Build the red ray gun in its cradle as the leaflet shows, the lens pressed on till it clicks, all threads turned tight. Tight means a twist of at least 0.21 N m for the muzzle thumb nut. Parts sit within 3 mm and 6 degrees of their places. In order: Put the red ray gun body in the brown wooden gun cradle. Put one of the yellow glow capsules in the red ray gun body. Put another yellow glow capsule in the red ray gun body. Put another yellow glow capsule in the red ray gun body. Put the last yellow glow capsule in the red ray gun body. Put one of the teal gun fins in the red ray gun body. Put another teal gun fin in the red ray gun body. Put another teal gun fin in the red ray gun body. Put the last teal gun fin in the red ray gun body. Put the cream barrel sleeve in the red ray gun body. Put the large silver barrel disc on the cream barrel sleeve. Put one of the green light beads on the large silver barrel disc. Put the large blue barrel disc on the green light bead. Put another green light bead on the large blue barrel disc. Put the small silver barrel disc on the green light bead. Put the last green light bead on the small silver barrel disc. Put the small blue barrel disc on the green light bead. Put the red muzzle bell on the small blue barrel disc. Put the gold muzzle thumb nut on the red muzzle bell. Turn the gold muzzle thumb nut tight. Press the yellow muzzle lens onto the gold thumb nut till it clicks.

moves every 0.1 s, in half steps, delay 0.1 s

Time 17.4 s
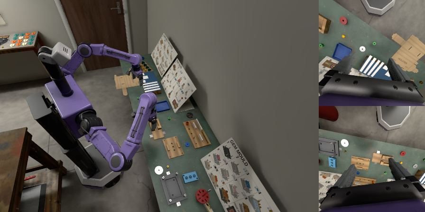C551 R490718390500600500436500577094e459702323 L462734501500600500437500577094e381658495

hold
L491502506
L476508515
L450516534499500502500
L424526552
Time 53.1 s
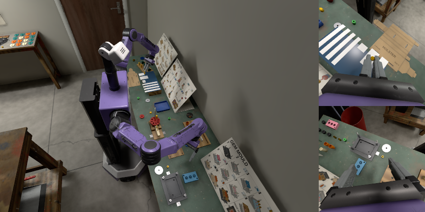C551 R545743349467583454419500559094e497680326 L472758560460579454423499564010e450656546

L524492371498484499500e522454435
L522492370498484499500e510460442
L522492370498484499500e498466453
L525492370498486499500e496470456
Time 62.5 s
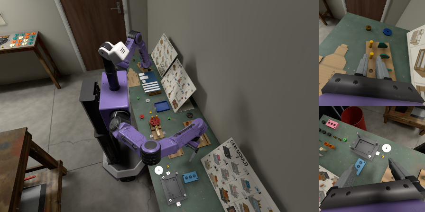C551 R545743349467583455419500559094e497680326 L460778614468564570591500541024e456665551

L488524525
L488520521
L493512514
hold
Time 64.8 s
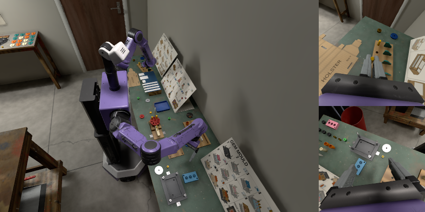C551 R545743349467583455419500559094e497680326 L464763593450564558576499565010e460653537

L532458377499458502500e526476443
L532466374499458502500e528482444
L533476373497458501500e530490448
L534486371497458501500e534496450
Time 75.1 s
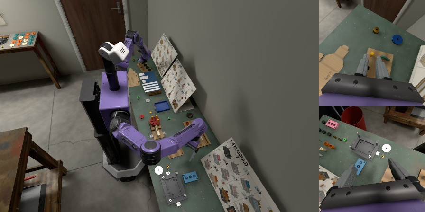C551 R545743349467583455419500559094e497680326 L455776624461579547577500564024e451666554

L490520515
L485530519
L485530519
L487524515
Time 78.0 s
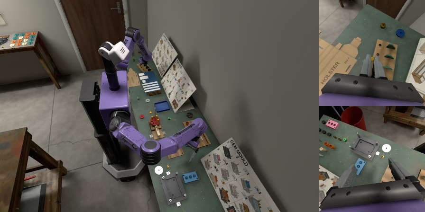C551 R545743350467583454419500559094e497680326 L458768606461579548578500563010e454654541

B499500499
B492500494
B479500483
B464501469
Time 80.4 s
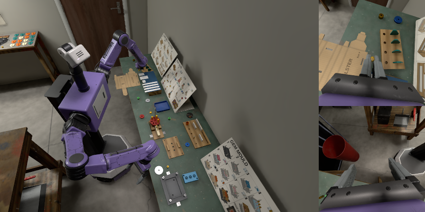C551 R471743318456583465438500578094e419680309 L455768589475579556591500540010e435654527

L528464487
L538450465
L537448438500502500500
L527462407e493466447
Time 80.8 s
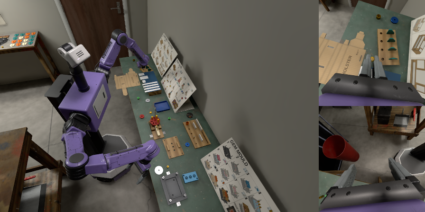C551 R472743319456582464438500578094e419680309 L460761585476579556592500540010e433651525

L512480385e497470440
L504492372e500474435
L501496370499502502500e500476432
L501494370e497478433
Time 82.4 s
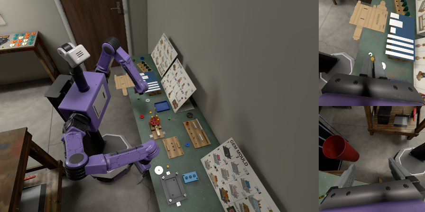C551 R472743318456583465438500578094e419680309 L463753492479579558594499535010e430641479

L502496369e532520485
L504494370e539526485
L504494370498502499500e541530479
L502494369e544536474
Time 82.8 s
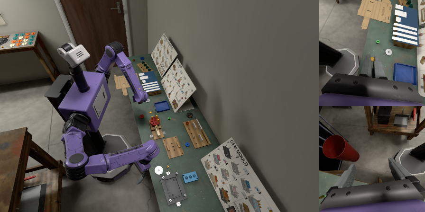C551 R472743318456583464438500578094e419680309 L463752468478578558594500535010e434645474

L502496369e544542467
L502496369e541548460
L502496371499502502500e544556457
L504496372e547564459
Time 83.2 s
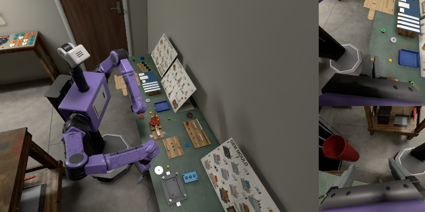C551 R471743318456583465438500578094e419680309 L463751443480579558594500534010e442652468

L510498381e548574460
L531506408498500499500e549578470
L556518442e552582484
L587532479498502499500e553582497
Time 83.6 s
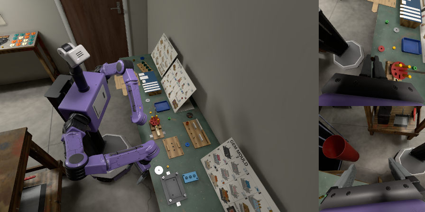C551 R471743318456583465437500578094e419680309 L466751423480578559595500532010e450665460

L605542508e547578502
L608542522e535568505
L597538524e526560501
L580532520499502497500e518552498
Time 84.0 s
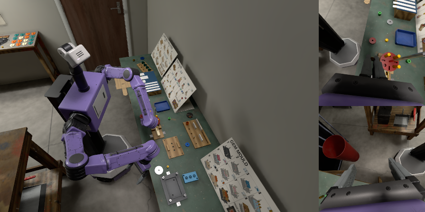C551 R472743318456583465437500578094e419680309 L484758424480579558595501532010e459679459

L564526516
L547518512
L533512508
L518506505
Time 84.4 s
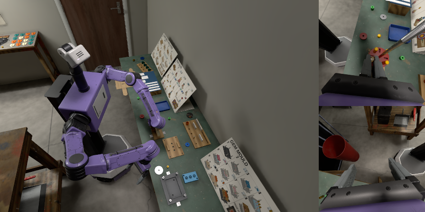C551 R472743318456583465438500578094e419680309 L495762426481579559595500531010e461688458

hold
hold
hold
hold
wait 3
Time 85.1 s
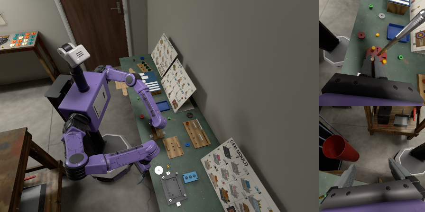C551 R472743318456583465438500578094e419680309 L497763426481579559595500531010e461689458

L500502500
L500506500
L501510503
L501510503
L501510503
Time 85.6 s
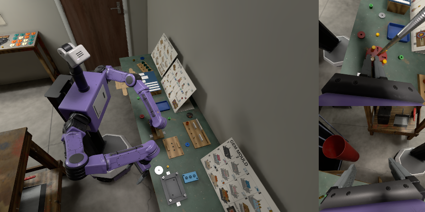C551 R472743318456583465438500578094e419680309 L497764427481579559595500531010e462690458

L500510500
L500512500
L500512500
L500512500
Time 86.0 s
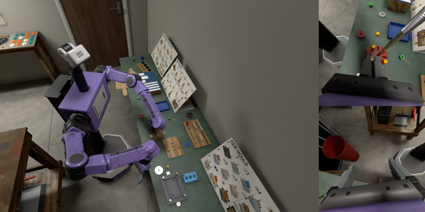C551 R472743318456583465438500578094e419680309 L497766427481579559595500531010e462691457

L500508500
L500506500
L500504500
hold
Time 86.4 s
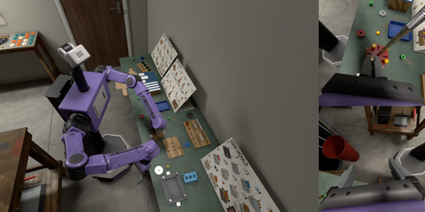C551 R472743318456583465438500578094e419680309 L497767426481579559595500531010e462692457

hold
L500502500500500500510
L500502500500500500506
hold
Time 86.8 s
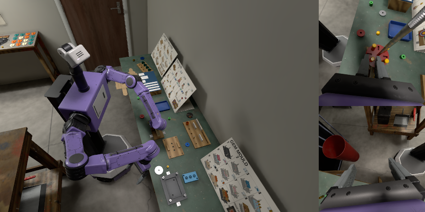C551 R472743318456583465438500578094e419680309 L497768426481579559595500531017e462692457

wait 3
L502490494
L503480488500500500506
L503464478
L495454472498502499500e491486489
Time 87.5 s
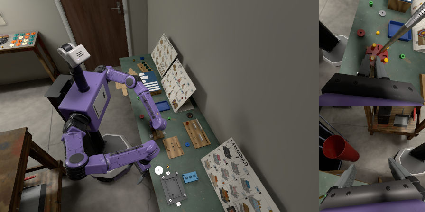C551 R472743318456583465438500578094e419680309 L497766425481579559595500531022e461692456

L461452483496508499500e501454527
L424456502491516499500e507420561
L403460519489520498500e503406577
L402462530488520497500e495412579
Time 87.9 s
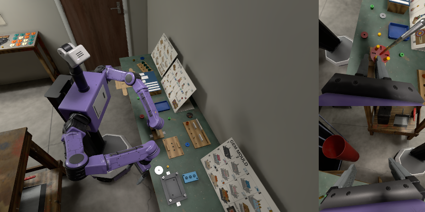C551 R472743318456583465438500578094e419680309 L491758422485580558597500526022e461685459

L426472552488520499500e495426583
L455484574488520499500e497444597
L484494598487520501500e504464616
L502502615487520501500e504482633
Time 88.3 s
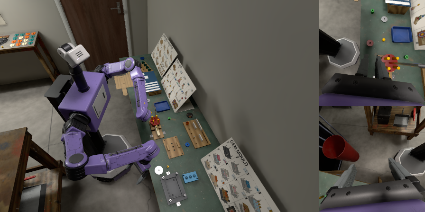C551 R471743318456583465438500578094e419680309 L477753431494585553599499513022e460670475

L513504624489520502500e499494641
L514506625489520502500e490508643
L515508624490520500500e479516645
L514508623490520500500e468526647
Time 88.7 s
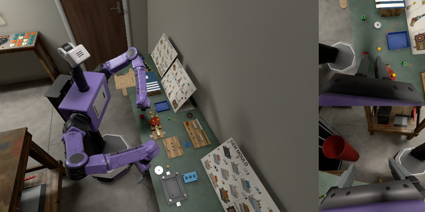C551 R472743319456583465438500578094e419680309 L479753453500589546600500500022e460668501

L514506623489520502500e455534646
L514506625489522502500e439544644
L514508625489522502500e426554638
L513508624489522502500e415568629
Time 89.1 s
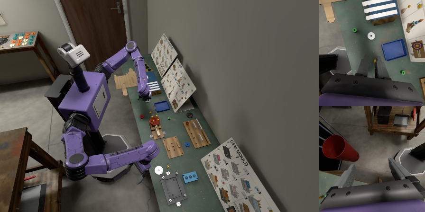C551 R472743318456583465438500578094e419680309 L482754475505592538599500487022e453674528

L513506624491520503500
L513506624491520503500
L513506624491520503500
L511508623491520503500
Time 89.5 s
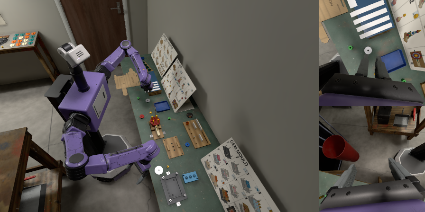C551 R472743318456583465438500578094e419680309 L485755498509595530596500473022e436687551

L511508623491522503500
L511508623489522505500
L511508626491522506500
L511506626491520506500
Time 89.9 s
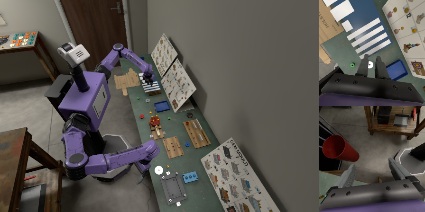C551 R471743318456583465438500578094e419680309 L487756520510597521592499460022e417702562

L511508626491520506500
L513506624491520506500
L511506623491522506500
L510506625491522506500
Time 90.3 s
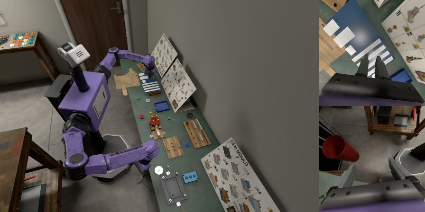C551 R472743318456583465438500578094e419680309 L490757543508599513586500449022e406712563

L510506625491520506500
L511506626493520507500
L510506625492520509500
L510506625492522509500
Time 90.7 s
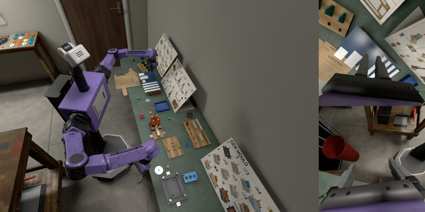C551 R471743318456583465438500578094e419680309 L492758566505600506578500438022e406712563

L510508625493522507500
L508510621493522507500
L497522611494520508500
L486536596494520508500
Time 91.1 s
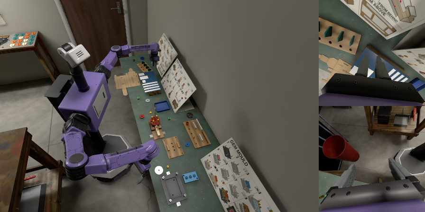C551 R472743318456583465438500578094e419680309 L494759588500600499569499428022e415704562

L467560577496520507500
L454576561496520507500
L454574544496516507500
L465556530498512506500
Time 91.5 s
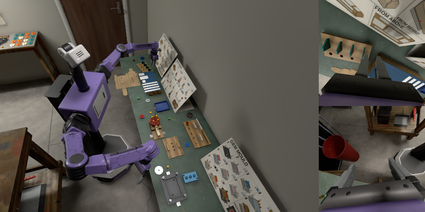C551 R472743318456583465438500578094e419680309 L489769603494600495559499419022e424701559

L481530514
L492512504
hold
hold
